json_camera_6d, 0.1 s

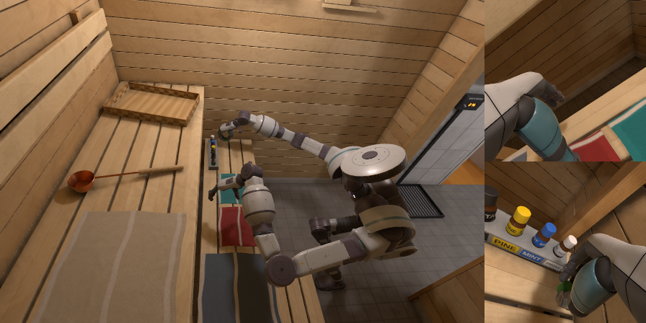R -127 -174 1842, -9 60 79, -98 -19 3, 17, tips 22 41 152, 30 78 154, 6 78 155. L -94 191 1322, -11 71 69, 99 5 10, 119, tips 22 14 152, 30 -130 154, 6 -130 154. Base. Camera 1230, 11 -71 -69
{"right": {"position": [-0.127, -0.174, 1.842], "rotation": [-0.174, 0.774, -0.609, -0.980, -0.194, 0.034], "gripper": 0.017, "thumb": [0.022, 0.041, 0.152], "index": [0.030, 0.078, 0.154], "middle": [0.006, 0.078, 0.155]}, "left": {"position": [-0.094, 0.191, 1.322], "rotation": [-0.040, -0.700, 0.713, 0.993, 0.050, 0.104], "gripper": 0.119, "thumb": [0.022, 0.014, 0.152], "index": [0.030, -0.130, 0.154], "middle": [0.006, -0.130, 0.154]}, "base": [0.000, 0.000, 0.000]}

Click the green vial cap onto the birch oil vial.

{"right": {"position": [-0.126, -0.162, 1.799], "rotation": [-0.173, 0.773, -0.610, -0.981, -0.192, 0.035], "gripper": 0.002, "thumb": [0.022, 0.047, 0.150], "index": [0.030, 0.074, 0.153], "middle": [0.006, 0.075, 0.154]}, "left": {"position": [-0.094, 0.191, 1.322], "rotation": [-0.040, -0.700, 0.713, 0.993, 0.050, 0.104], "gripper": 0.119, "thumb": [0.022, 0.014, 0.152], "index": [0.030, -0.130, 0.154], "middle": [0.006, -0.130, 0.154]}, "base": [0.000, 0.000, 0.000]}
